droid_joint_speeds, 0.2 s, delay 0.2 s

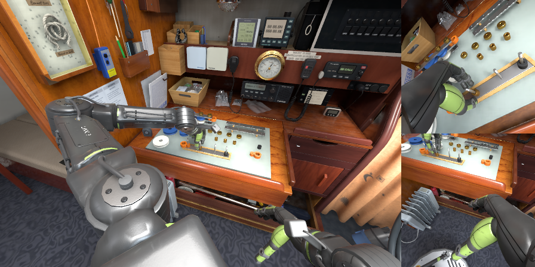R joints 23 -7 -44 119 -147 101 -145, 281 141 63, -42 30 -86, 73 67 -12, 96, tips 15 -12 123, 21 106 124, 4 106 125, -13 107 122, -28 104 102. L joints 85 108 -100 122 48 -60 69, 329 536 46, 0 0 -100, -75 -66 0, 25, tips 15 -27 124, 23 -66 126, 6 -67 125, -10 -41 64, -22 -40 58. Torso joints 350. Base. Head 59 38. Camera 64 78 530, 40 67 -62, 86 -51 0

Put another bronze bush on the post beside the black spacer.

[0.00, 0.00, 0.00, -0.01, 0.00, 0.00, 0.00, 0.00, 0.000, 0.000, 0.000, 0.000, 0.000, 0.000, 0.000, 0.000, 0.000, 0.000, 0.000, 0.000, 0.000, 0.000, 0.000, 0.10, -0.53, 0.13, -0.52, 0.17, -0.16, -0.10, 0.74, 0.000, 0.000, 0.000, 0.000, 0.000, 0.000, 0.000, 0.000, 0.000, 0.000, 0.005, 0.003, 0.001, 0.005, 0.008, 0.001, 0.000, 0.000, 0.00, 0.00, 0.00]
